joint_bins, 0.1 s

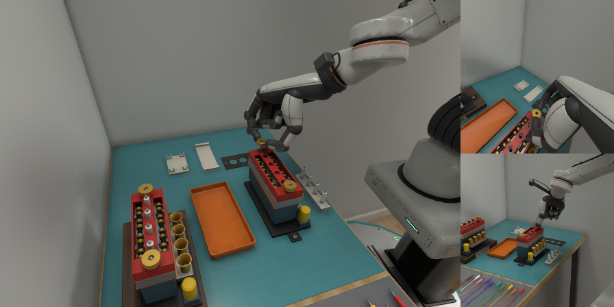R joints -6 -14 130 -57 45 93, 561 -25 124, 32 17 -93, 48 -88 1, 8, tips 25 45 154, 25 86 156, 9 63 89, -15 60 80, -31 59 72. Torso joints 415. Base. Camera 713 451 462, -13 -80 -59, -99 15 1

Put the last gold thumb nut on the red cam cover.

128 128 129 127 127 130 0 128 128 128 128 128 128 128 128 128 128 128 128 128 128 128 128 128 128 128
